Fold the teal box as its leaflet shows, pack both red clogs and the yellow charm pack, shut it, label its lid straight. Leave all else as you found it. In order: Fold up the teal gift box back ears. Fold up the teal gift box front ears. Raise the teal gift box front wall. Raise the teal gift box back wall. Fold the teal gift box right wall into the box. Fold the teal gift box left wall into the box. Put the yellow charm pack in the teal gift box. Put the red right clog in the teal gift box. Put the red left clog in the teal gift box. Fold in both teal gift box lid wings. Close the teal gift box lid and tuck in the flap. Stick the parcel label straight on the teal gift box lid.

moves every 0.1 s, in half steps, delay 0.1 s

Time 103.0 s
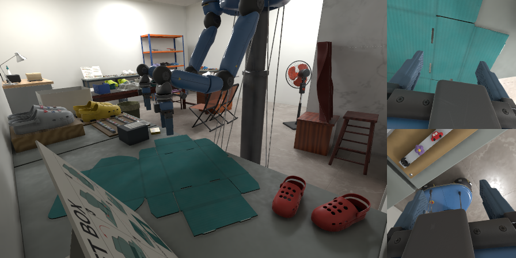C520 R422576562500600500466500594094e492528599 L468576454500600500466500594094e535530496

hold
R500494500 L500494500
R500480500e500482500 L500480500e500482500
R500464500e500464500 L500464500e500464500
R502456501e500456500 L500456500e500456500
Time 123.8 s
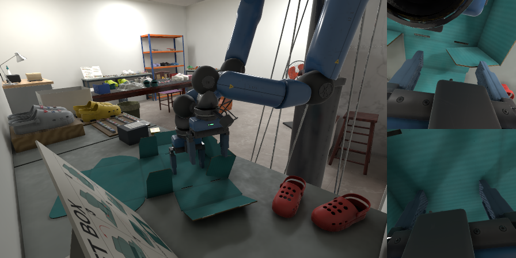C520 R492597407500600500406500466093e539517467 L506576385502600500594498534094e583526396

L479532493
L494524499
hold
L503520499
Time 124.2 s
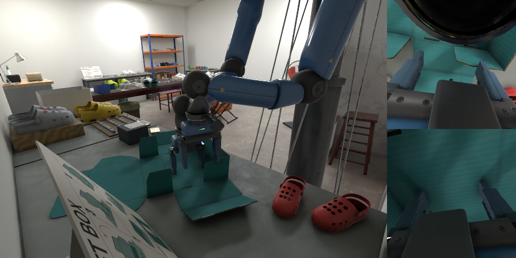C520 R492597407500600500406500466093e539517467 L503577384502600500594498534093e580525396

R502520504500500500488 L503520499
R504490505
R506450506500500500475
R505412503
R510404506500500500461
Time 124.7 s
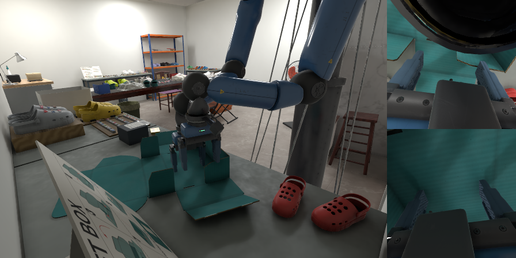C520 R492589408500600500406500466087e542519470 L503578384502600501594498535094e581525396

R525416512
R544432516500500500476
R564458525
R579480531501500498494
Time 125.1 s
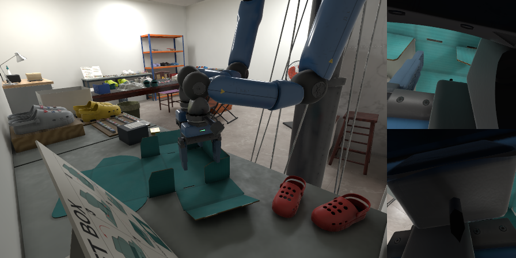C520 R500572410499600499406499465042e549523476 L503578384502600500594498535094e581525396

R580510529
R570536526500502500480
R543552517
R515556506501500498500
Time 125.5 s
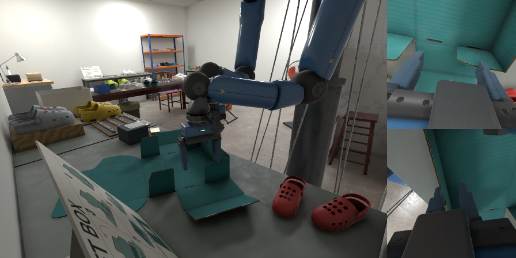C520 R516576417499600499406499466016e557526485 L503578384501600500594499535094e581525396

R503550502501500498485
R500540500501500498500
hold
hold
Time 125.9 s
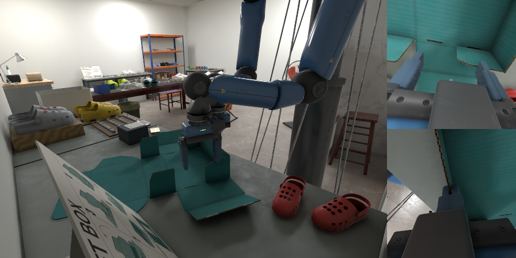C520 R517582418501600500406501465003e557526486 L503578384501600500594499534094e581525396

L501510498
L482490492
L455462482
L424462471
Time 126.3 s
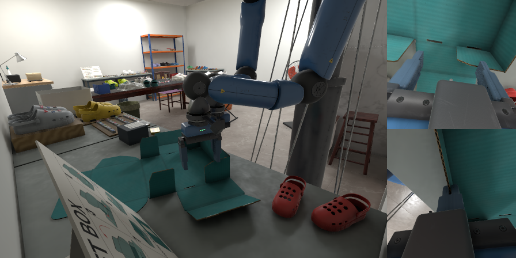C520 R517582417500600500406500465003e557526485 L501576383501600500594499535094e577524395

L407486466
L401500465
L402506466
L428532473
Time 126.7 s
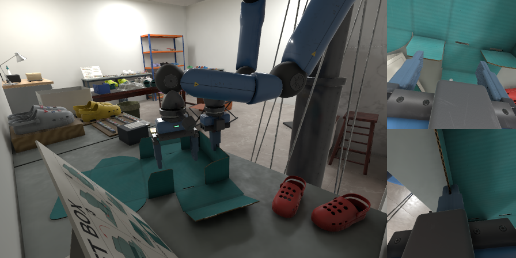C520 R517582417500600500406500466003e557526485 L481573376501600500594499535094e556514390

L462562486
L491564495
L512544500
L525510505
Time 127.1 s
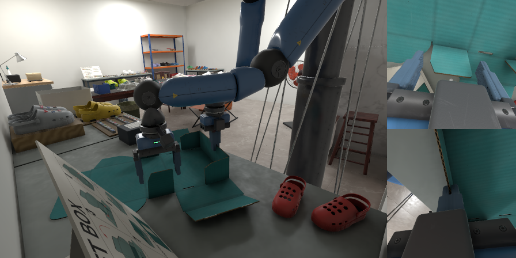C520 R517582417500600500406500466003e557526485 L474583373501600500594499534094e551511389

L531478511
L540466515501500498500
L551468520
L560474525
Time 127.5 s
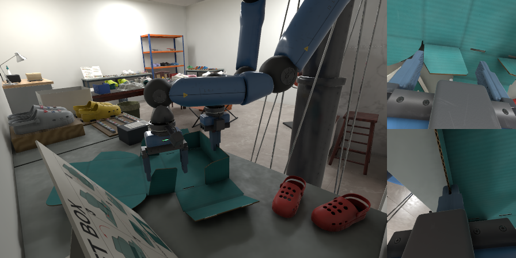C520 R517582417501600500406501465003e557526485 L481578375500600500594500535094e561517391

L568484527501500494500
L569498528502500492500
L568510527
L564522525504500493500
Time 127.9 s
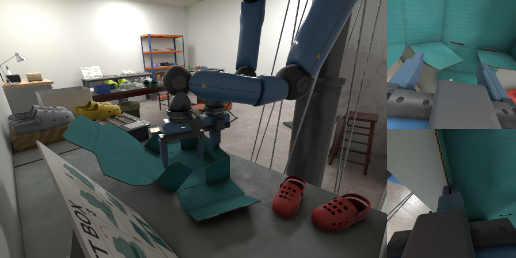C520 R517582417500600500406500465003e557526485 L493573381500600499594501535094e574523394

L559532522
L543542517503500490500
L527548513
L512544507
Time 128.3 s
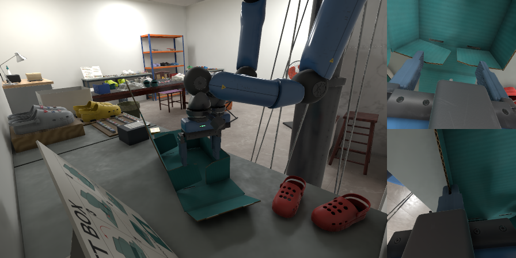C520 R517582417499600500406499465003e558526485 L504576385500600499594501535093e583526396

L502538501
hold
hold
R494508499502500497527
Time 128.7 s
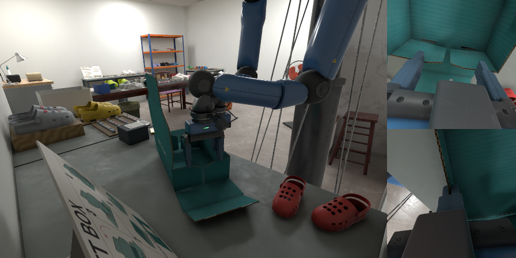C520 R517582417499600499406498465003e558526486 L505577386500600499594500535092e583526397

hold
hold
hold
hold
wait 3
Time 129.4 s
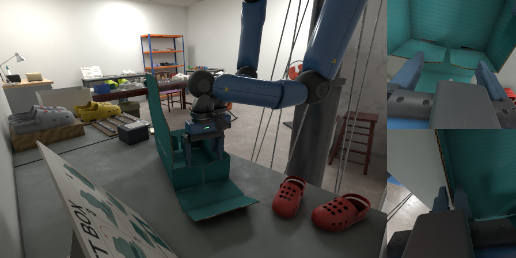C520 R517583417499600500406499465029e557526485 L506577386501600499594500535092e583526397

R492484498498504499500
R490446501497510498500
R483430518495516497495
R462456547493522496500
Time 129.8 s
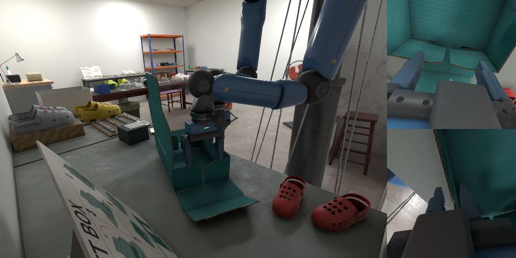C520 R517575418500600497405499470030e558526487 L506577386501600499594500535092e583526397

R445486572491528495490
R440498581491528495500
R438502582493528496496
R439504580493528496500
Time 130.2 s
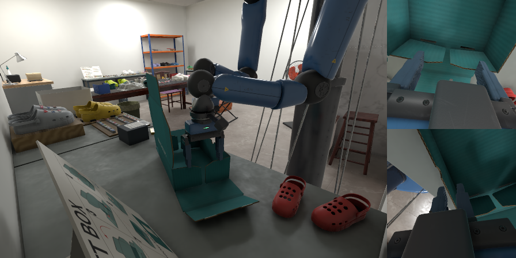C520 R507570435501600490400500490015e561527496 L506577386501600499594500535092e583526397

R440504581492528498495
R440504581492528498500
R439502580491528495497
R438502582491528495500
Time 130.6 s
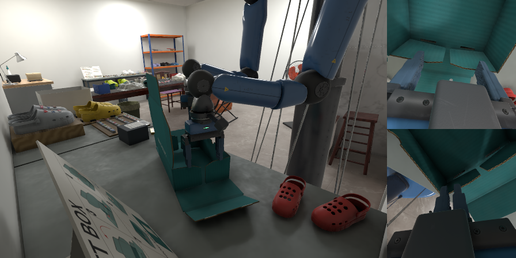C520 R495570453501598483401503512005e563528499 L506577386501600499594500535092e583526396

R436504581492528498495
R435506578490532497500
R431508574489540496500
R427514564485550494500
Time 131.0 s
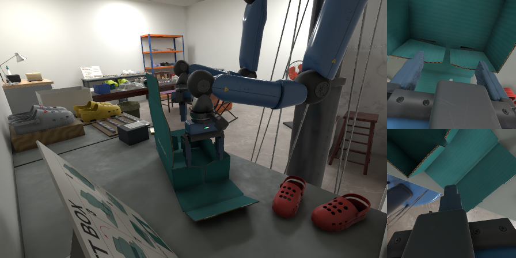C520 R482570472498597474407508535000e559527500 L506577386501600499594499535092e583526397

R425518556483556493500
R425520547482558492500
R428526538481558494500
R437542526481558494500
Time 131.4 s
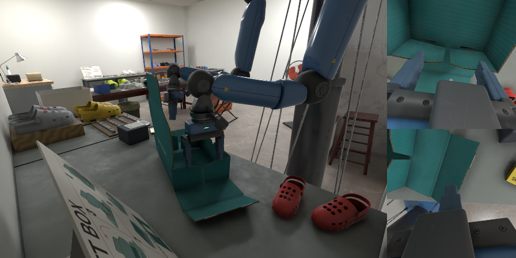C520 R467574485490592462430520568000e551526502 L506577386501600499594499535092e583526396

R452562512483556493500
R470584492485550494500
R484582479489538496500
R494548483
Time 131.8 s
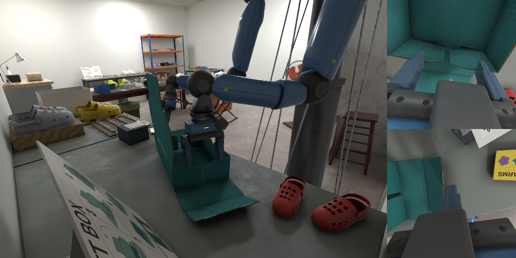C520 R459588487478587457463533587000e550526503 L506577386501600499594499535092e583526397

R496516491500504500500
hold
hold
hold
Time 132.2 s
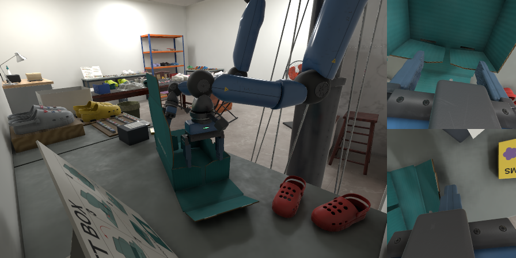C520 R459591485475587457467534588000e551526502 L506577386501600499594499535092e583526396

hold
R491506495
R488508493
hold
R491506495
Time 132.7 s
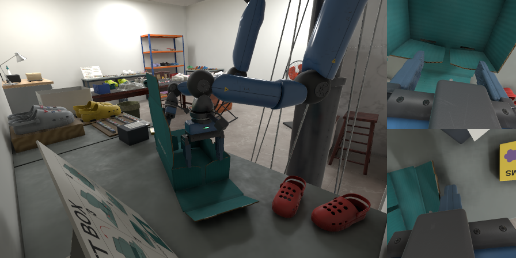C520 R459592485476587457467534588000e550526502 L506577386501600499594499535092e583526396

hold
hold
hold
R500494484499500497510
R507484472498500496521
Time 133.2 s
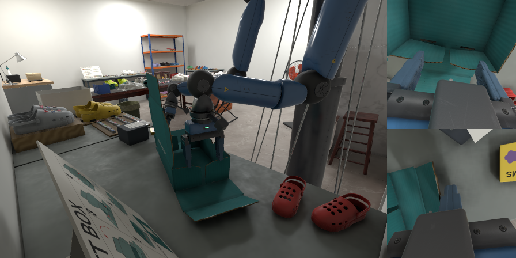C520 R459592485476587457467534588000e550526502 L506577386501600499594499535092e583526396

R505470471496500495500
R506462469491500495540
R507458460483500493540
R511460451478500490540
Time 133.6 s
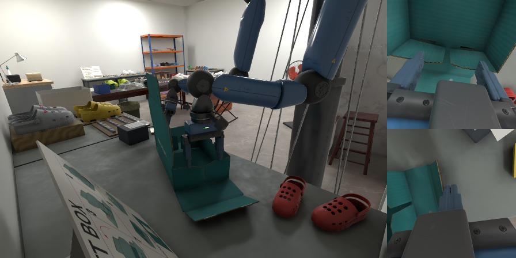C520 R461583479478585452468540586015e553527502 L505577386501600499594499535092e582526396

R516470440474500490539
R519482430472500489529
R521498427473498487500
R520510428476498489500
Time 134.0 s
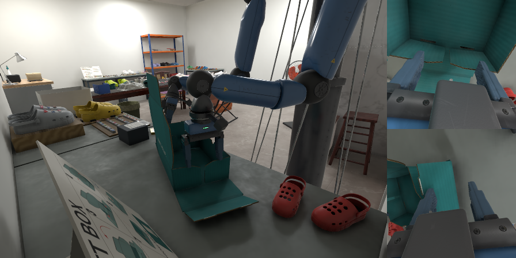C520 R466577466484575436472559576065e554527501 L505577386501600499594499535092e582526396

R519512430487500495497
R519506435498500499496
R516498440510498503500
R514496443519498506497
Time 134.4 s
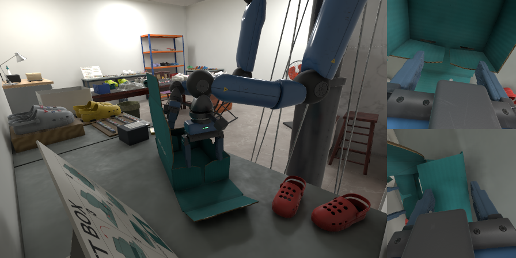C520 R471577451486571431473565572061e558527500 L505577386501600499594499535092e582526396

R512498450526500508500
R509502455529500510500
R508506461533500511500
R505508466533500511496
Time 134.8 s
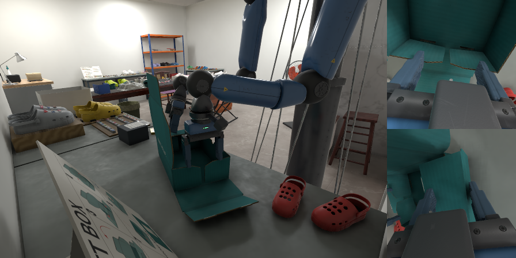C520 R475576441480582447469547583060e561528499 L505577386501600499594499535092e582526396

R502520476533500511500
R497532485533500511493
R494544494531500511500
R494552499527498509486
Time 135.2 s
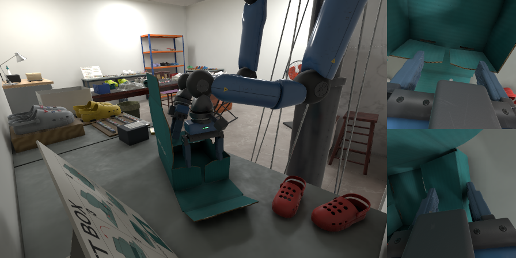C520 R476580438471591469466521592050e560527497 L505577386501600499594499535092e582525396

R491554504524498507500
R491550504519500504490
R490542510512500502490
R490540513509500500493
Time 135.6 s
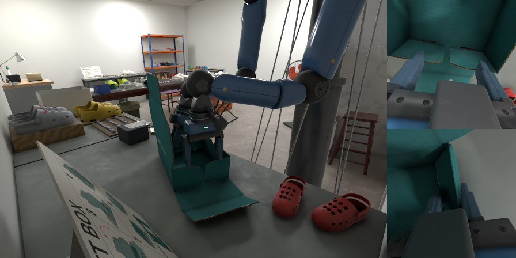C520 R475588440465593485465502594029e559527495 L505577386501600499594499535092e582525396

R488540516511500501500
R487534518514500503500 L498532496
R486522520522500506500
R487516523526500508500
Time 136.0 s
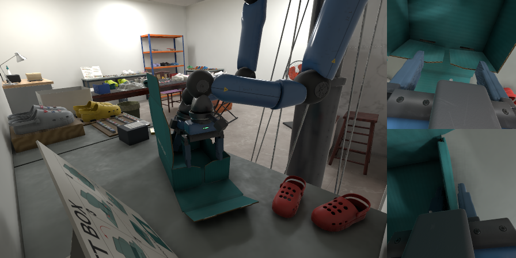C520 R474593443462592492465494593024e558527494 L505577386501600500594499535093e582525396

R488514516519500504500
hold
hold
hold
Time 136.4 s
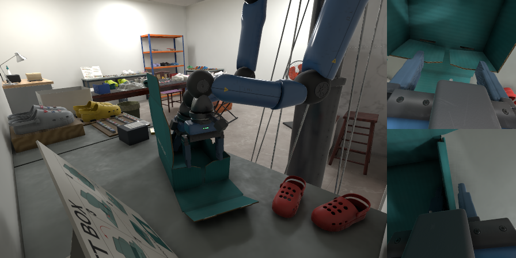C520 R474593444460592501465484592025e557527493 L505577386501600500594499535093e582526396

hold
hold
hold
R491522511
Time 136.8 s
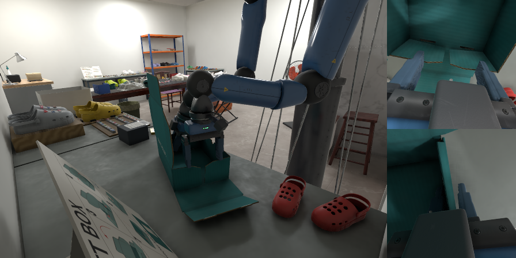C520 R474593444460592501465484592025e557527493 L505577386501600500594499535093e582526396

R491532511
R491540511
R491546511
R491542511
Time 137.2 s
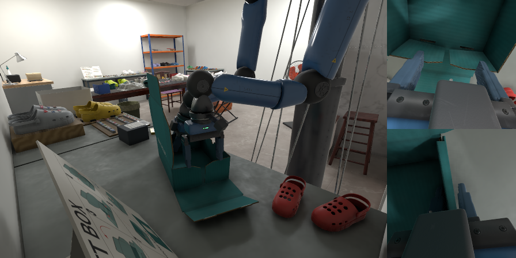C520 R474594444460592501465484592024e557527493 L505577386501600500594499535093e582525396

R490540513503500502503
hold
hold
hold
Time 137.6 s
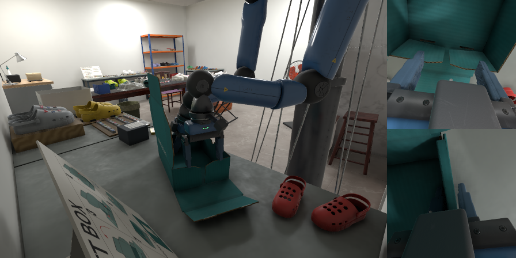C520 R474594444461592501465484592027e556527493 L506577386502600500594499535092e582525396

hold
hold
R495522497482502495500 L495528502
R498508487466502490500 L495518502505498496496
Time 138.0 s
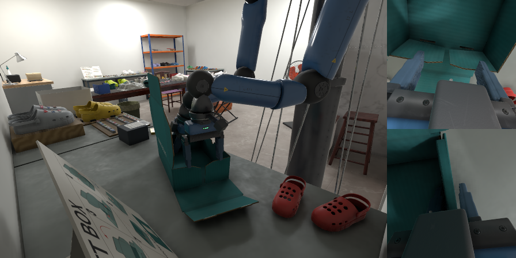C520 R474594444462592501465485592027e557527493 L506577386502600500594499535092e582525396

R493504492474500497500 L498488492508488498500
R494506499488500500482 L506458473511474501473
L518460448513458505500
R499508502 L526484430517446507472
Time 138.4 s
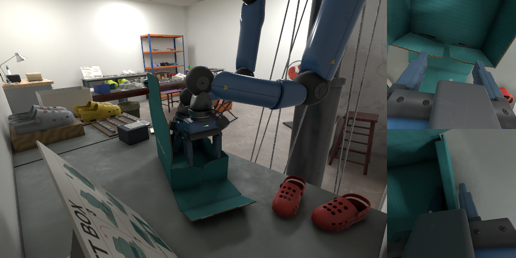C520 R474594442466593488466499594027e558527495 L506572382500600506588497548067e584526395

L528498422518442508500
L525502420518442508476
L518504423517442507500
L516508426517444507485
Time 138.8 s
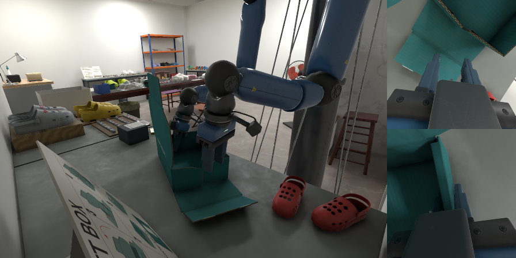C520 R474594442466593488466500594014e558527495 L512571364488598517559493580029e588526391

L513510429516444509500
L509512431516442509491
L508516433517442507500
L504522436517444507495
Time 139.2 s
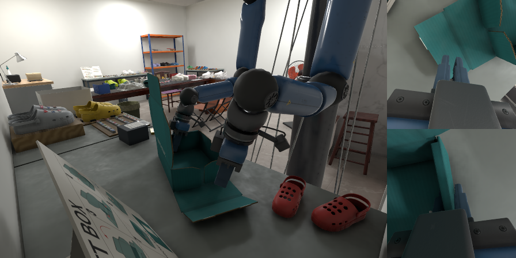C520 R474594442466593488466500594014e558527495 L515573348473594522520483597006e590526388

L498536446516444509500
L493556464516444509500
L488576489514450508500
L484584505510460506500
